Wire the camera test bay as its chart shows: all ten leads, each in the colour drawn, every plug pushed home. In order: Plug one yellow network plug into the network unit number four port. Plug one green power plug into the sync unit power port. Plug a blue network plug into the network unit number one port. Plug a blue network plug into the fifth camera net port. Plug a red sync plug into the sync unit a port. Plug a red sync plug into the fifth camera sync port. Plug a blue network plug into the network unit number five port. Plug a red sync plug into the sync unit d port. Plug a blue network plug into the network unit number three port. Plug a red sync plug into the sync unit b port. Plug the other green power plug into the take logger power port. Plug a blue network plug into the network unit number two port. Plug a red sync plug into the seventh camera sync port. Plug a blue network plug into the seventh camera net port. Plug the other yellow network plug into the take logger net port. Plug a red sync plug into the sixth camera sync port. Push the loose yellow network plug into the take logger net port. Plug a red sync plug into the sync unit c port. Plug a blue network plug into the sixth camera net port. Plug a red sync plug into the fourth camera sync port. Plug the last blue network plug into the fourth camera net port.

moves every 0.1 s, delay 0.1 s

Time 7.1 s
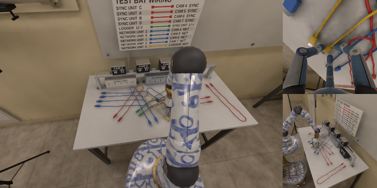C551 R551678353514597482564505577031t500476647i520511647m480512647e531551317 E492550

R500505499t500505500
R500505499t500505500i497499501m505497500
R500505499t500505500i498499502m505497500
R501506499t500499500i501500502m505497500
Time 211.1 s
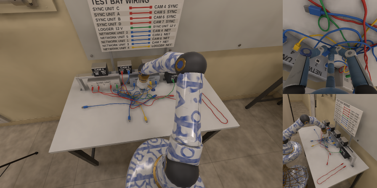C551 R502668399497597525405505468007t500484646i506506643m494508644e538562327 E492550

R498505511t500519490i485488488m517486486
R499502505t500517492i487490491m515487489
Rt500515493i489491492m513488490
hold
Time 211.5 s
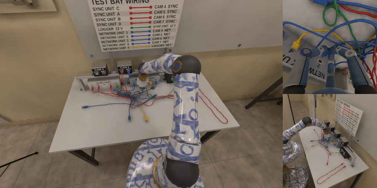C551 R501671405497597525406506468008t500483646i506506643m494508645e538566331 E492550

hold
R496498504499501499500
R492496507497502497500
R491495509496503496500
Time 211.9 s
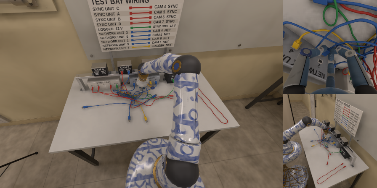C551 R501671406498597525405506468008t500483647i506506643m494508645e537566331 E492550

R492495508496503497500
R494497507
R496499506499500499500
R498501506
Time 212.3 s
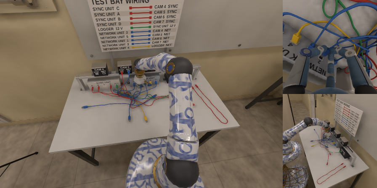C551 R498669409502598520405508471008t500483647i506506643m494508645e533570334 E492550

R498501506
R498501505
R498501504501500500500
R499500504506500501500
